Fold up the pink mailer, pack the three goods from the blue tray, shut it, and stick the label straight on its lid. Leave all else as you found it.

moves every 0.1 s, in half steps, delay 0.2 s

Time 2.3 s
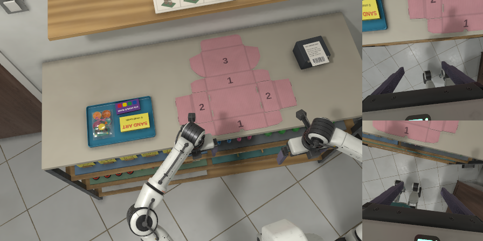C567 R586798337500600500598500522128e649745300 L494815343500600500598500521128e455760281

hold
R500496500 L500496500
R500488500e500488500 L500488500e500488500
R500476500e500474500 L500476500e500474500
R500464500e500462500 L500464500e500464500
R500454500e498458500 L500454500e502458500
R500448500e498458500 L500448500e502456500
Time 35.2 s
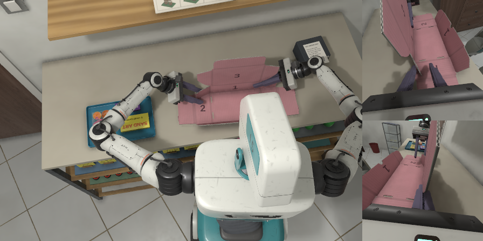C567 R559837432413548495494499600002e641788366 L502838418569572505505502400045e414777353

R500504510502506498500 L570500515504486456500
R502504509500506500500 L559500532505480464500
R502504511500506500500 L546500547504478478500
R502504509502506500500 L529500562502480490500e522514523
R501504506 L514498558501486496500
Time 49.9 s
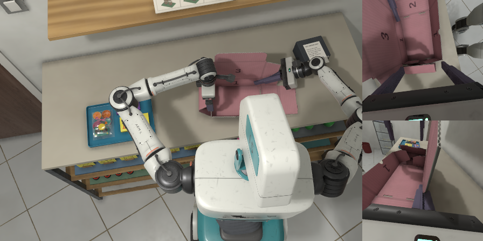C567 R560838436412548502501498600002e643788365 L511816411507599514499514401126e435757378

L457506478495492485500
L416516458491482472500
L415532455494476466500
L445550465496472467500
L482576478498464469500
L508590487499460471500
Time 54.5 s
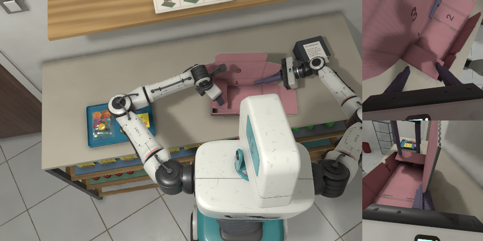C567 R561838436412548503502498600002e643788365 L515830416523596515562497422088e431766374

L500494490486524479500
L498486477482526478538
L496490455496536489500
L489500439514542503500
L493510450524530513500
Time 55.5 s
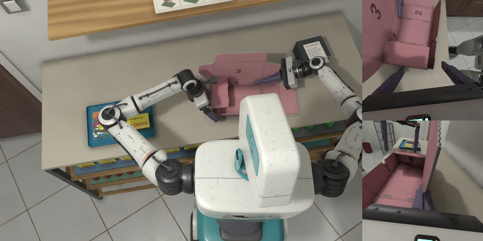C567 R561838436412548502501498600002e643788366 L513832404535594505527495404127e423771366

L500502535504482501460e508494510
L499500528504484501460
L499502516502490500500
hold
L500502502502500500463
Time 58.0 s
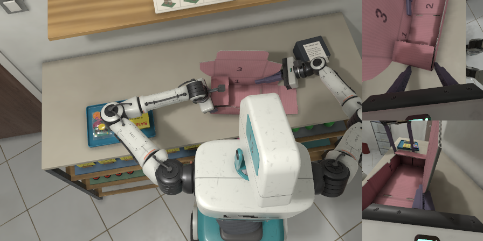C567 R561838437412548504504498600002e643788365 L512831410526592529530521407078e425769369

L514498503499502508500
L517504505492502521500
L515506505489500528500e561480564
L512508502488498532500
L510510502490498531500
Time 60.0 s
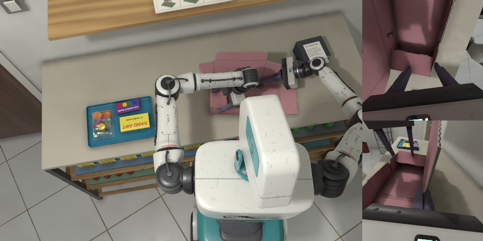C567 R561838437413548504504498600002e644788365 L519832410459591509521519404078e472759389

L525520507500510480500e478494500
L523520506499514471500e454502497
L521520508498516465500
L521522508498518465500
L517524509496516467500e439534490
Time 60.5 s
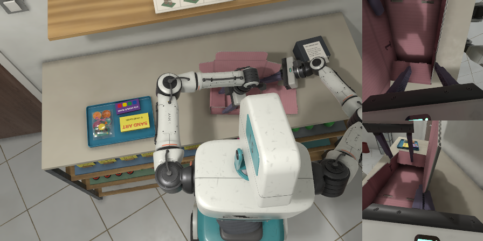C567 R561838437413548504503498600002e643787365 L525836410471595508513513402079e473758389

L506534509493516472500
L494540509492516480500
L490530508496510491500
hold
hold
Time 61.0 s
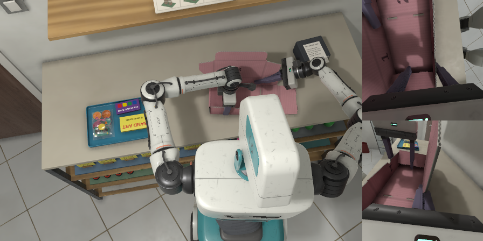C567 R561838437413548504504498600002e644788365 L527843411496600503499503400078e459765387

hold
hold
L483510505500498500500
L469516504498498500500
L450514505
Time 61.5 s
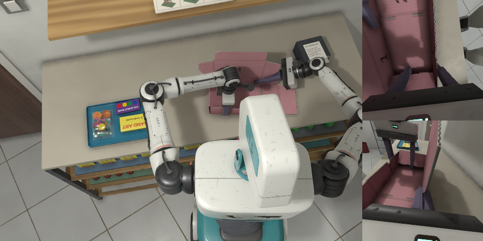C567 R561838437413548505504498600002e644788365 L527844411497600503498503400079e458766387

L436510502499498504500
L428504503
L438496503
L459496502
L467498504
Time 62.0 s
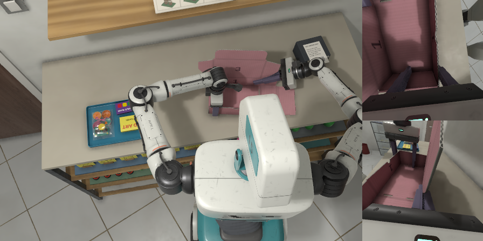C567 R560838437412547504504498600003e644788365 L515846411498600502498502400078e448767384

hold
L479500504
hold
hold
L491504502
L506506503
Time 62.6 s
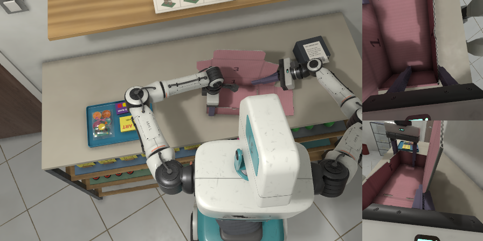C567 R558837436412547504504498600003e643788365 L512845411497600501495501400078e445767382

L524502502
L536496503e530496512
L530494504e526490511
Le509496504
hold
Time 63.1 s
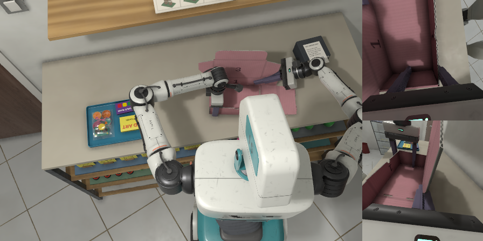C567 R561838437412548504503498600002e643788365 L517846411496600501497501400078e450767384

hold
L504466503516494499500
L506432501531490496500
L502418500538488495500
L494426501535486496500
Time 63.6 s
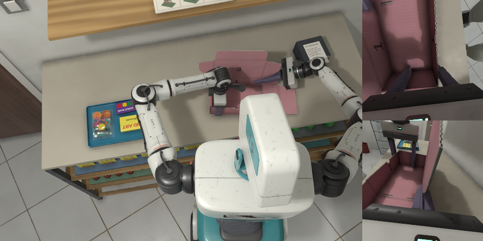C567 R561838437412548504503498600002e643787365 L519843411497600506499506400078e450765384

L477456502522488500500
L467488502508490501500
L471514503496492501500
L483526503492496500500
L493528503492500500500
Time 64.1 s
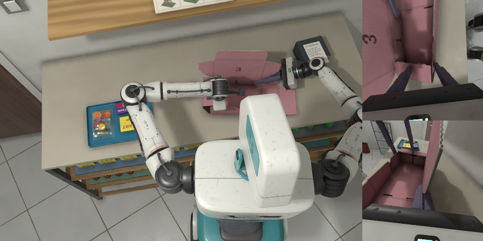C567 R560838437413549504503498600002e644787365 L516829411498596529509529405078e443758382

L498528502492500500500
L496528501
L496528501e504502503
Le504502501
Re493502503
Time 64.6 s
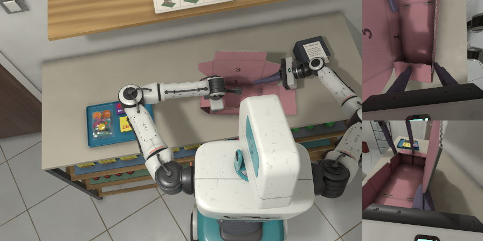C567 R560838437413549504504498600002e643787365 L514832411498597526511526404078e441760381

hold
hold
L498520502
L500512502489500502500
L512510502487500502500
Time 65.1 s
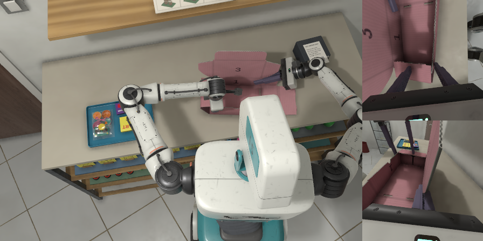C567 R560838437413549504504498600002e643788365 L514832411498596527511527404078e441760381

L526510503488500500500
L538512501488500500500
L545516500486502497500
L545524500487506495500
L543532500485508495500
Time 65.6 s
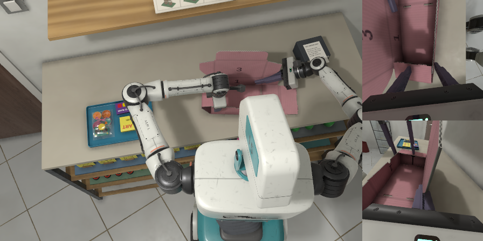C567 R562838437413549505504497600002e644788365 L517831411496598522512522403079e446760383

L535540500485508495500
L529546499483510493500
L516550499483510491500
L508552500483510491500
R501506504498500500500 L501504506500500502500
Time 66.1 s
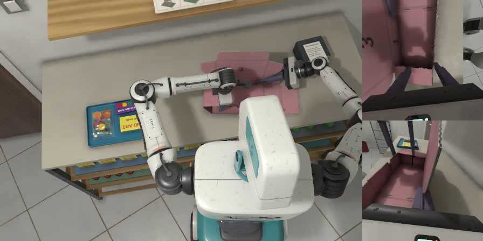C567 R563838437413549505504497600002e643788365 L521831412495599516511517402079e451760385

hold
hold
R496506497 L500506498493502497500
hold
L498504502500504498516
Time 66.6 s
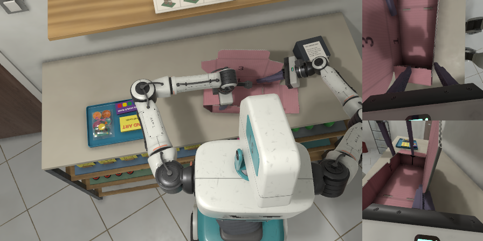C567 R564838438413549506505498600002e644788365 L521831413495598518511519402078e451760385

L494498509513510496500
R498506498500498500500 L491490515523510496532
L487482516529504497500
L483482517525496499540
L479486516513490494531
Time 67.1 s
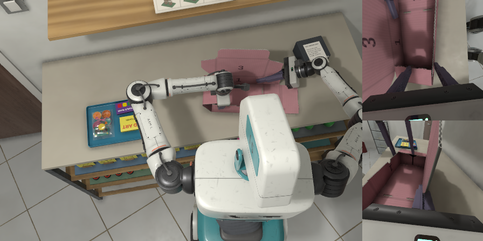C567 R563838439413549507506498600002e644788365 L520830414499597526507526404078e447759384

L475492512506484491500
L473498503502478488500
L474504497499474486500
L474506495497470485500
L478506496494474487500
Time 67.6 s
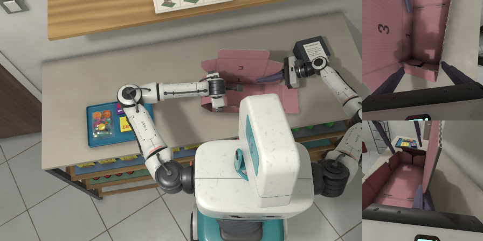C567 R563838438413549506506497600002e644788365 L515827417501593538520537409126e440759380

L484508497494480487500
L488508498494484487500
L491508496496486489500
L489510496494484487500
L487514493489480482500
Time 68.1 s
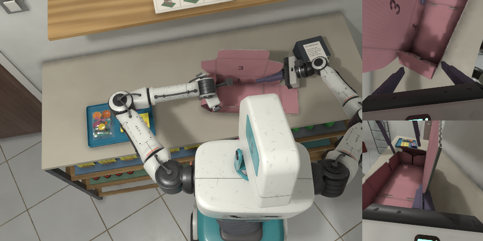C567 R563838438413549506506497600002e644788365 L509828416506594534544528415126e432763375

L487518493488478475500e465510469
L489520494489480471500
L493522497488488469500
L498522500488498467500
L505518505493510472500
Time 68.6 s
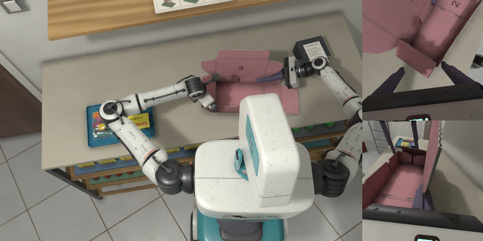C567 R563838438413549506506497600002e644787365 L506832414519594527563509423126e423766368

L514510511499524482500
L517504516504532489500
L520500514508530491500
L518498512510528492500
L518496512514526490500
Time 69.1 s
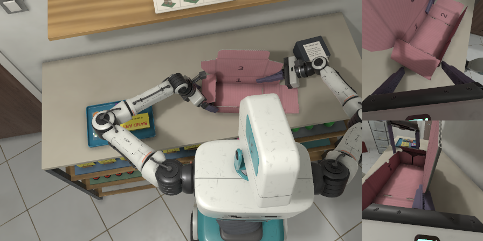C567 R563838438413549506505497600002e644787365 L508836415542589517551492414126e418770361

L516494511516524489500
L513494508516520489500
L509492506520516492500
L505486505523510494500
L506486503522506502500
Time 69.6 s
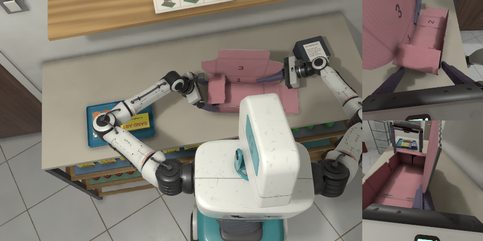C567 R563838438413549506505497600002e644788365 L512834418555582515528499404126e417773360

L512490502512508514500
L516496503501510527500
L514500503496508532500e548474560
L512502502493506535500
L512504500491504537500
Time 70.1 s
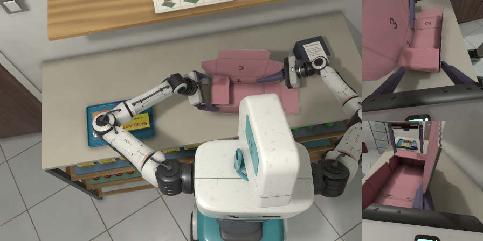C567 R563838438413549506505498600002e644788365 L515831418550584522518514403126e419772362

L512506500491502535500
L512510500492502533500
L511512498491504525500
L509512498493504513500
hold
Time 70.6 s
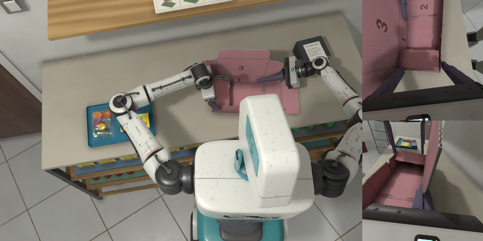C567 R564838438413549506506498600002e644787365 L516831419520596517511515402127e434764377

hold
hold
L509512498493500515500
L511512496492498529500
L513514496491498535500
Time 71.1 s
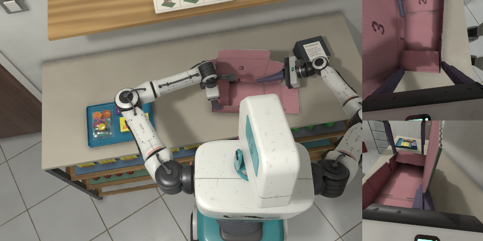C567 R564838438413549506506498600002e644787365 L517831419515598516510515402127e438763379

L513516496489498535500
L511516496489500535500
L513518496487500534500
L513518496487500534500
L513518496488500530500
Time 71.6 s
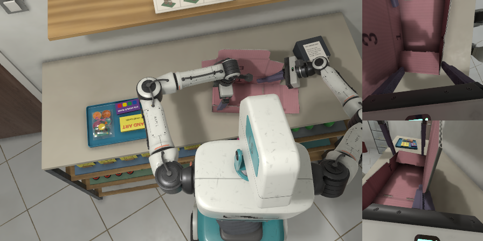C567 R564838438413549506506498600002e644787365 L519831419483598513509515401127e459759388

L515518497488500520500
L516514499490502508500
L522514500493506495500
L524518501494506480500e487504502
L522522500493504472500
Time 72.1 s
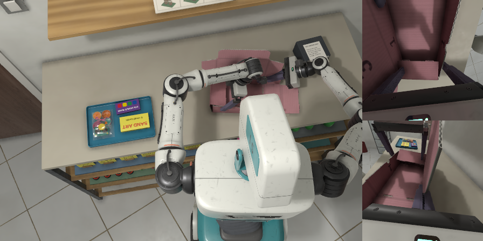C567 R564838438413549506505497600002e644787365 L523833418460592506506509401126e480760389

L518526499492504468500
L508532500492504466500
L494534499494500466500
L478532500493500470500
L469522502492498476500
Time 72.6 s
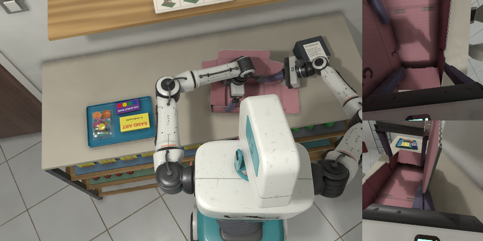C567 R564838438413549506505497600002e644788365 L528838418483598504502504400126e470763389

L469490502490498486500
L471468501489500494500
L484472501492500499500
L492490500
hold
